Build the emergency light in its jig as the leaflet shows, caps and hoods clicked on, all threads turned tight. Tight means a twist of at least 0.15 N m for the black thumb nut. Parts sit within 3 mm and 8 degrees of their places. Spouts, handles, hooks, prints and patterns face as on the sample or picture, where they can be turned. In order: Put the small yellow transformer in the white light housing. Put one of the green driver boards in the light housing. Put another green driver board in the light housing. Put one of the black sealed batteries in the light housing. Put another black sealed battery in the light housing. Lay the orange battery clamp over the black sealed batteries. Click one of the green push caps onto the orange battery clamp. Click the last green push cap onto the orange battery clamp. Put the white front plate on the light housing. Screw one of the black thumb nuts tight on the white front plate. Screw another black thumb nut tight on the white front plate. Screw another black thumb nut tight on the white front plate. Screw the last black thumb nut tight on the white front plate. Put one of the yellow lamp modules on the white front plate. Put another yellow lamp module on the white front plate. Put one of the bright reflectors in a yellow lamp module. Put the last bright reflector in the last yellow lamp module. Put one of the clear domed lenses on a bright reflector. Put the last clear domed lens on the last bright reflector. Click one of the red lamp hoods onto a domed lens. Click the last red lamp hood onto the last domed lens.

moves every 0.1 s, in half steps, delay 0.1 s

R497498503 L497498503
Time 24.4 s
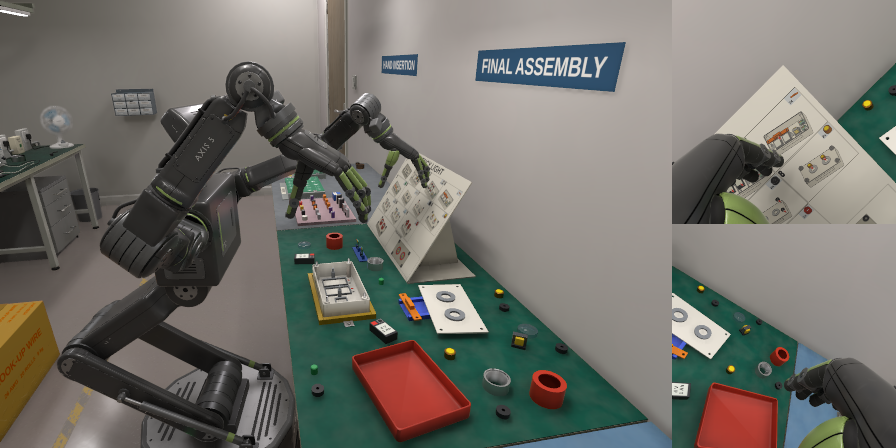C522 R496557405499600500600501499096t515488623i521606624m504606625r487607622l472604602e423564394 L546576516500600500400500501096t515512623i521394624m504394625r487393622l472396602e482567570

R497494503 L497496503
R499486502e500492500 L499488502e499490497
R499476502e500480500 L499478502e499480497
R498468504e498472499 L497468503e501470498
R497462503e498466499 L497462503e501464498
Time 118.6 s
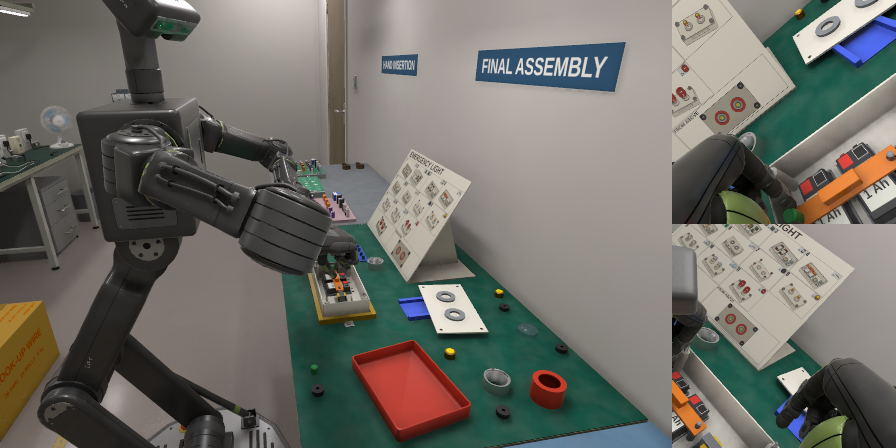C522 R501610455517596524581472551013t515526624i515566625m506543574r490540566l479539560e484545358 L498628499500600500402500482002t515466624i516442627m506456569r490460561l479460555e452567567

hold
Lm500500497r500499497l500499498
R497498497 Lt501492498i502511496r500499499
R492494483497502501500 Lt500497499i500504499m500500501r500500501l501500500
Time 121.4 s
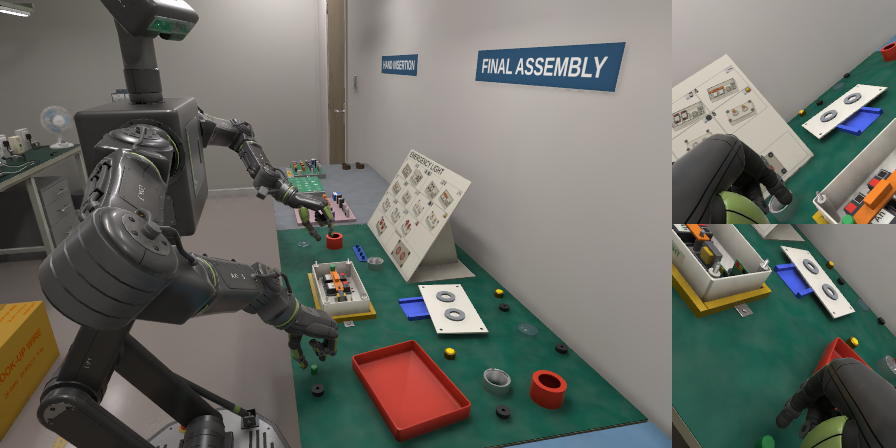C522 R487634407499600501586500550013t515526624i515566625m506543574r490540566l479539560e450544332 L492610509535591480409538516011t515471624i515435625m507457574r490460566l479461560e419555589

R498514499
hold
hold
hold
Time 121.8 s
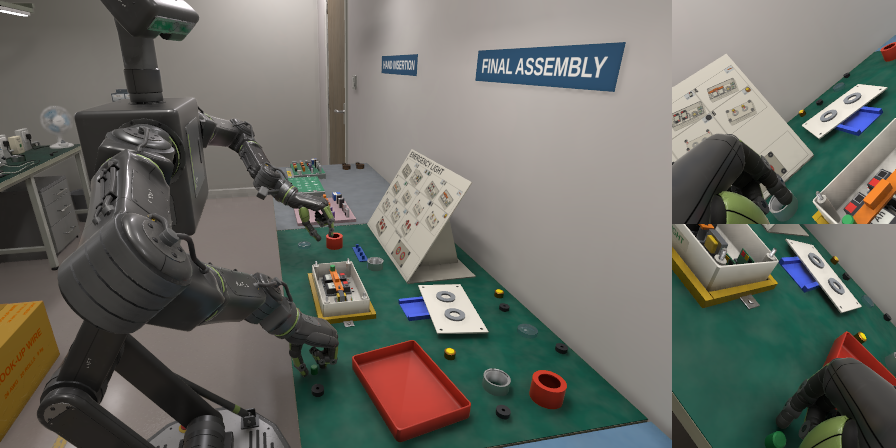C522 R487637407499600501586500550013t515526624i515566625m506543574r490540566l479539560e451545332 L492610509535591480409538516011t515471624i515435625m507457574r490460566l479461560e419555589

hold
hold
R500498500
R501498498
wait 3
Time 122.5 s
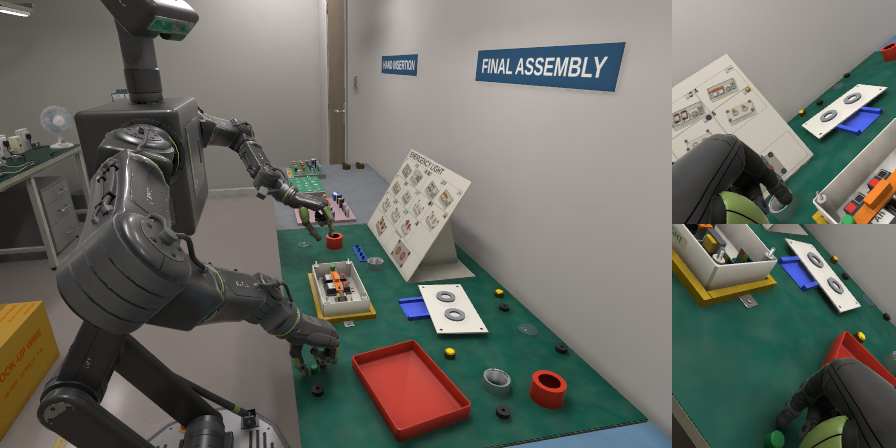C522 R488637406499600501586500550013t515526624i515566625m506543574r490540566l479539560e450545332 L492610509535591480409538516011t515471624i515435625m507457574r490460566l479461560e419555589

Rt500505500i500496500
hold
Ri500496500
Rt500504500i500496500
Ri500496500
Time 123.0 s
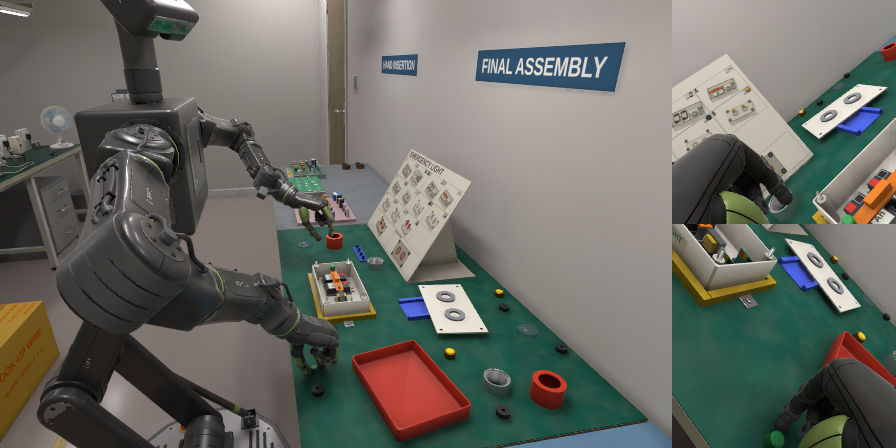C522 R488637406499600501586500550006t515532624i516562625m506543574r490540566l479539560e450545332 L492610509535591480409538516011t515471624i515435625m507457574r490460566l479461560e419555589

Rt500504500i500496500
Rt500504500i501495500
Rt500503499i500497499m500500499l500500499
Ri500496498m500500497r500500498l500500498
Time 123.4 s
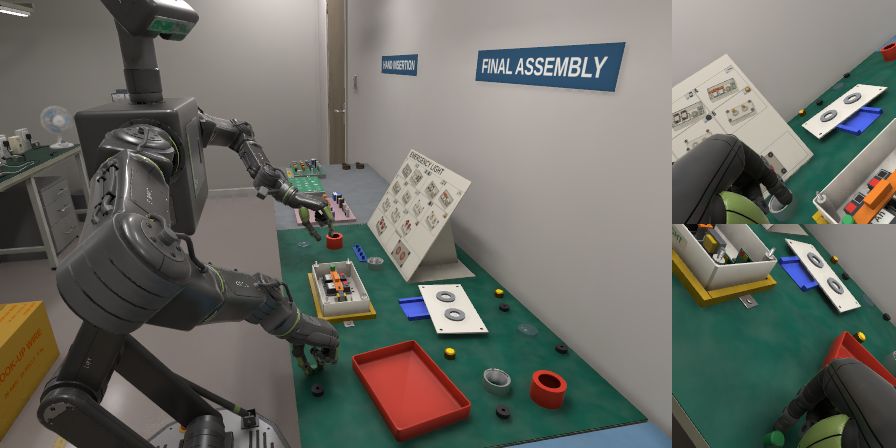C522 R488636406499600501586500550003t515533625i516559626m506543574r490540566l479539560e450545332 L492610509535591480409538516011t515471624i515435625m507457574r490460566l479461560e419555589

Rt501506498i501494498r500500497l501500497
Rm500500497
Rm500500497r500500497l501501498
hold
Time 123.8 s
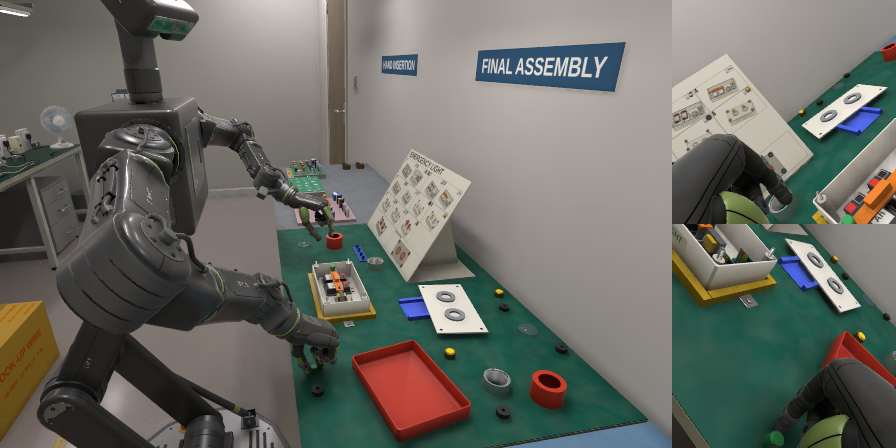C522 R488637406499600501586501550002t515534624i516558626m506544570r490540562l479540556e450545332 L492610509535591480409538516011t515471624i515435625m507457574r490460566l479461560e419555589

Lt499501501i500498501m499500501
Lt499510502i500488503m499499512
Lt499524502i501475502m498487533
Lt500534499i504468499m499458547
Lt501531497i508474497m499446538
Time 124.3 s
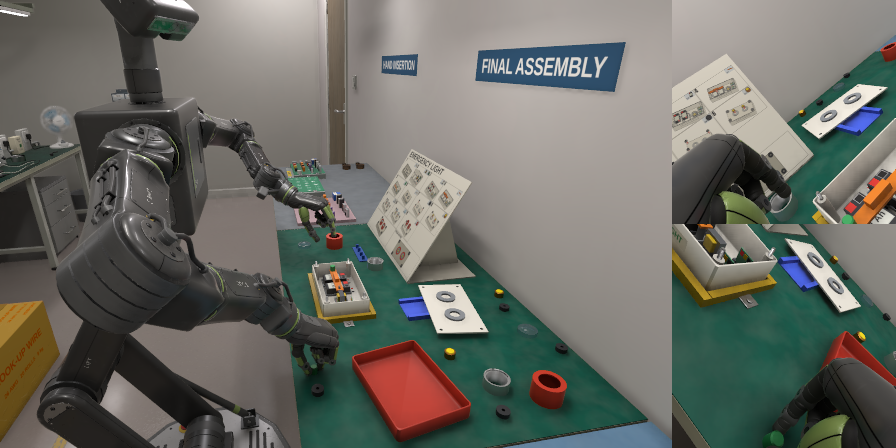C522 R488637406499600501586501550002t515534624i516558626m506544569r490540562l479540556e450545332 L492610509535591480409538516038t514487627i516416628m505452598r490460566l479461560e419555589

Li507484496m502452517
Lm502473502
Lt500503499m501488499
hold
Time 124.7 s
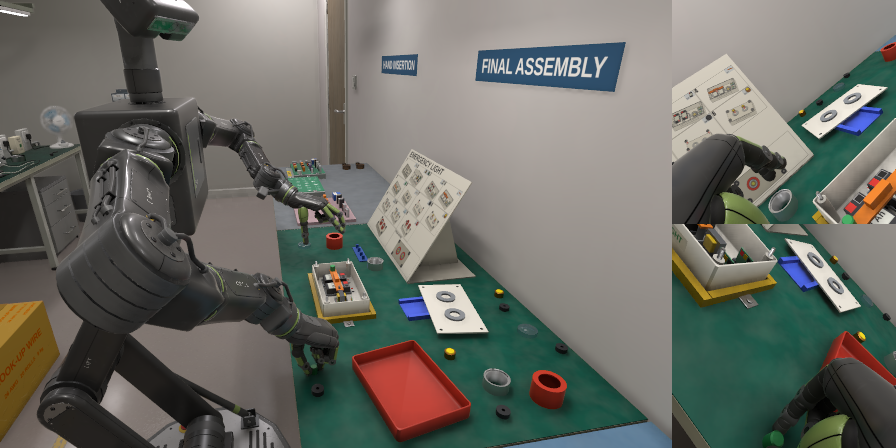C522 R488637406499600501586501550002t515534624i516558626m506544569r490540562l479540556e450545332 L492610509535591480409538516096t515511623i523398626m506397626r490460566l479461560e419555589

hold
R500480511 Lt500485502i500508500m500511500
R503462523 Lt500484502i500509500m500512500
R509456550500502500500 Lt500486501m500511500
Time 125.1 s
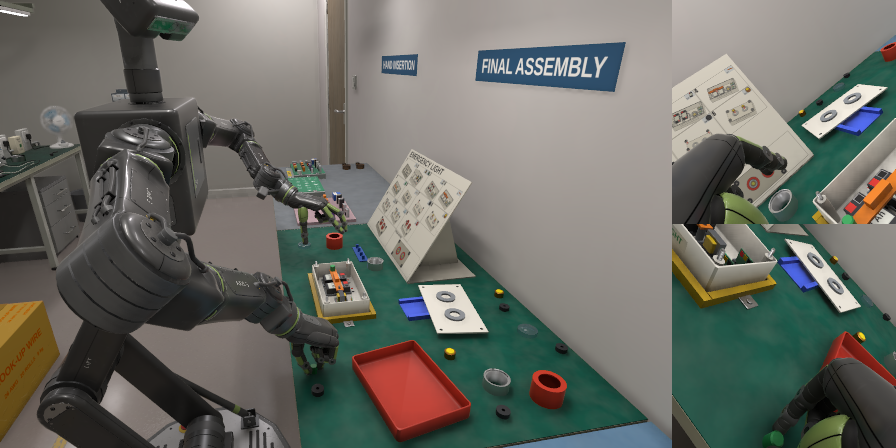C522 R488634408499600501586501550002t515534624i516558626m506544569r490540562l479540556e451544332 L492610509535591480409538516089t515505625i523403626m506400626r490460566l479461560e419555589

R513458575500504500500 L499498502t500491499i501508499m500512500
R516462594 Lt500498500i500501500m500503500r500500499
R520464600498504499500e606518572 Lt500483499i500510500m500510499r500500498l500499498
R520464605e609512586 Lt500497500i500501500m500501500r500500499l500499500
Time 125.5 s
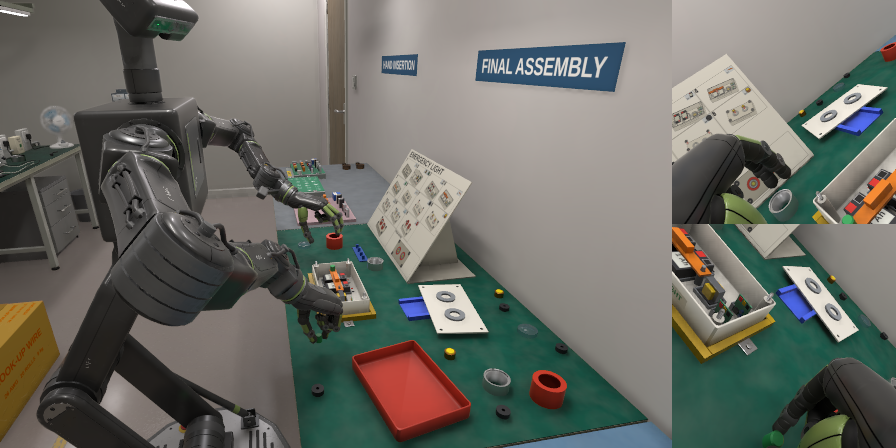C522 R491626424499600500587501549002t515534624i516558626m506544569r490540562l479540556e469548343 L492610509535591480409538516068t515494625i524410626m506411625r490460566l479461560e419555589

R518464604501504498500e596512591 Lt501482498i500509500m500509499r500500498l500500499
R517466601e584508599 Lt500506500i500500499m500501501r500500501l500501501
R517466601500504500500
R518466604 Li500498500m500498500l500500501
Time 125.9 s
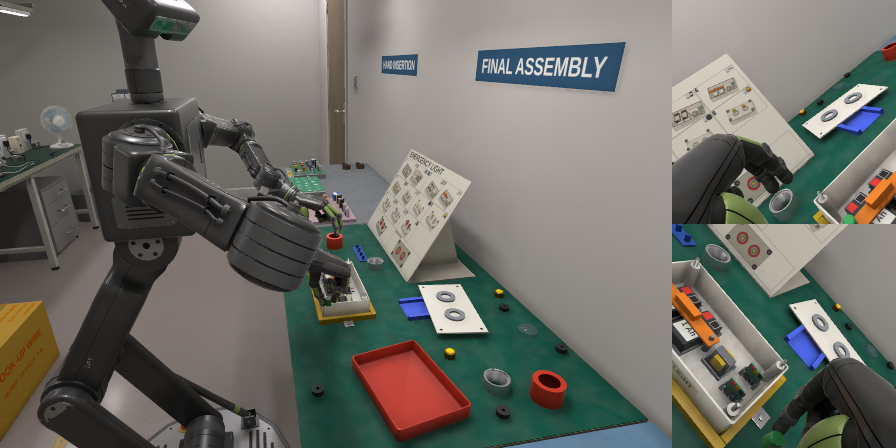C522 R495619446500600500589500546002t515534624i516558626m506544569r490540562l479540556e488549364 L492610509535591480409538516052t516484624i523417625m506417625r490460565l479461559e419555589

R517470603500502500500
R517486597500504500500e542504601
R515506587e529508593
R510528557501502498500
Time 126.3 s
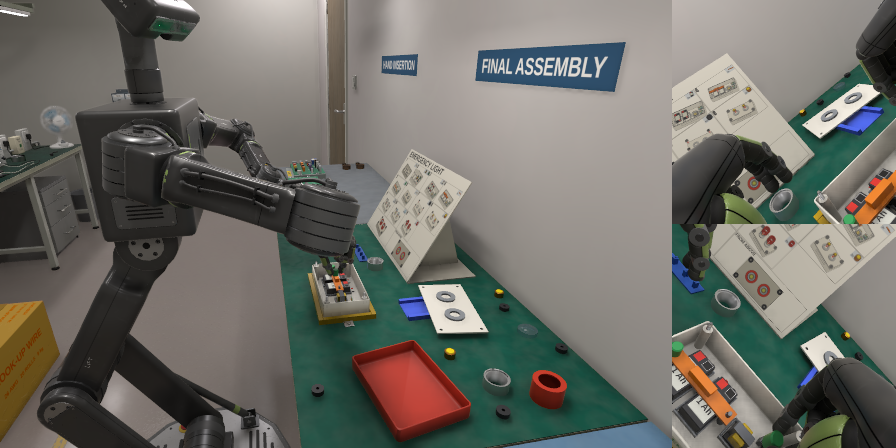C522 R500615468499600499590501544002t515534624i516558626m506544569r490540562l479540556e497550386 L492610509535591480409538516061t515491625i523415626m506416625r490460566l478461560e419555589

R502540525
R498528504
R499508497
hold
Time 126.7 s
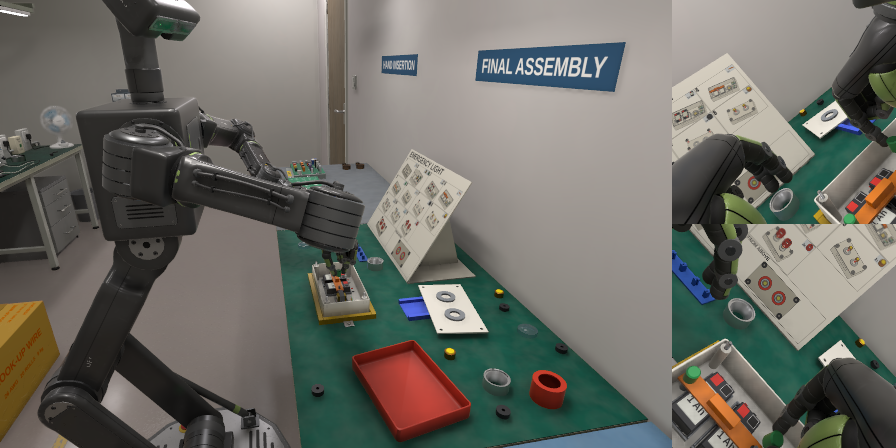C522 R500621474500600499590501543002t515534624i516558626m506544569r490540562l479540556e497555390 L492610509535591480409538516061t515491625i523415626m506416625r490460566l478461560e419555589

hold
R499510497504500502500
R500520496
R501524494504500500500
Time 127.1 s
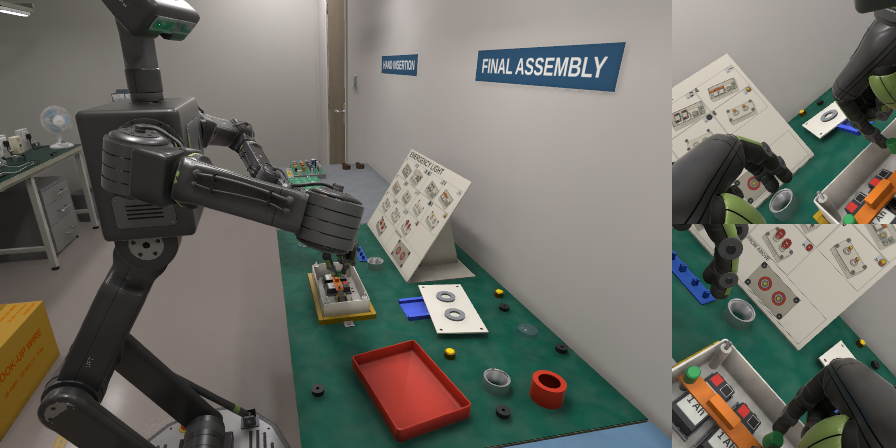C522 R501623474499600501590501543002t515534624i516558626m506544569r490540562l479540556e496556389 L492610509535591480409538516061t515491625i523415626m506416625r490460566l478461560e419555589

R502524496
R499520497
R496516498
R499514497e500502504
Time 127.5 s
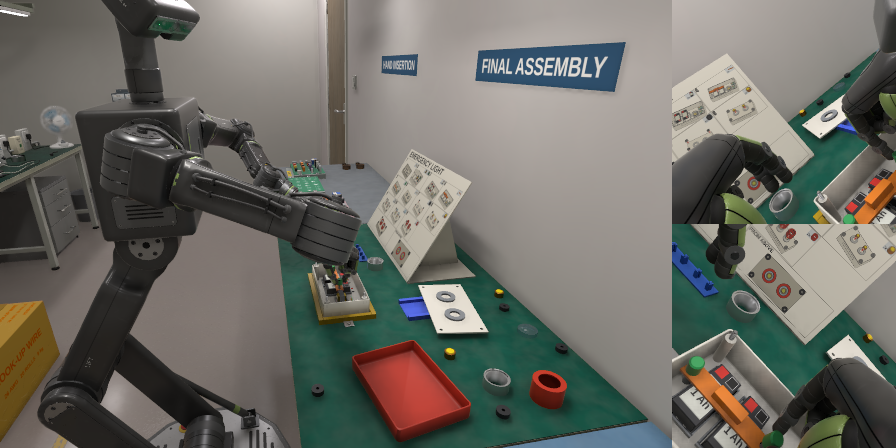C522 R501628474499600502590500543002t515534624i516558626m506544569r490540562l479540556e495559389 L492610509535591480409538516061t515491625i523415626m506416625r490460566l478461560e419555589

R499512497
hold
hold
hold
